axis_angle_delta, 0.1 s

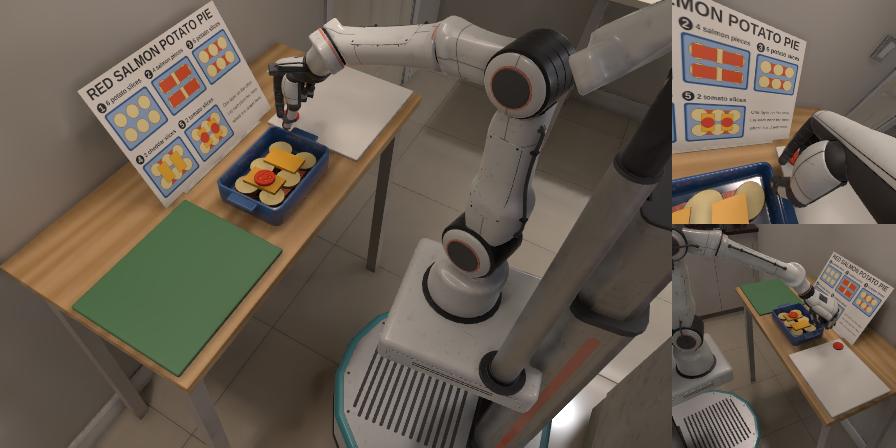R 582 -200 93, 13 14 -98, 71 -70 -1, 10, tips 21 44 177, 22 88 178, 9 62 105, -14 57 94, -30 55 85. Base. Camera 97 678 909, 23 -59 -77, -92 -39 3

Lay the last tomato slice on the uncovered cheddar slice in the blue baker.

position: 0.5 -2.5 -0.2; rotation: -0.03 -0.16 0.99 6.6; thumb: 0.0 0.1 0.0; index: 0.0 0.1 0.0; middle: 0.0 0.0 0.0; ring: 0.0 0.0 0.0; little: 0.0 0.0 0.0
base: 0.0 0.0 0.0
